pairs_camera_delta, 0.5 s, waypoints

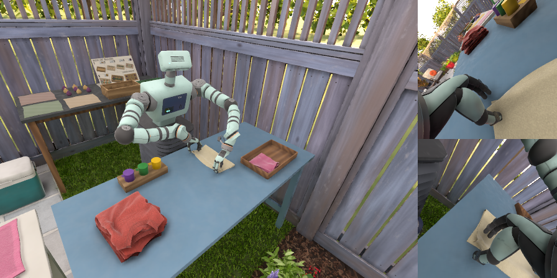R -92 71 1296, 0 84 55, 87 -27 42, 40, tips 13 13 104, 18 66 105, 3 66 105. L 54 166 1158, -4 85 53, 56 -42 72, 40, tips 13 -13 105, 18 -66 105, 3 -65 105. Base. Camera 775, 4 -85 -53

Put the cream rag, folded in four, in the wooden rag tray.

R: position x=+21 y=-12 z=-42 rotation rx=-0.7 ry=+8.8 rz=+6.2 grip=-2 thumb thumb_x=+0 thumb_y=+0 thumb_z=+0 middle middle_x=+0 middle_y=-1 middle_z=+0 | L: position x=+22 y=-34 z=-5 rotation rx=+0.4 ry=-6.2 rz=-3.5 grip=+2 thumb thumb_x=+0 thumb_y=+1 thumb_z=-1 index index_x=+0 index_y=-1 index_z=+0 middle middle_x=+0 middle_y=-1 middle_z=+0 | base forward=+0 left=+0 turn_left=+0.0
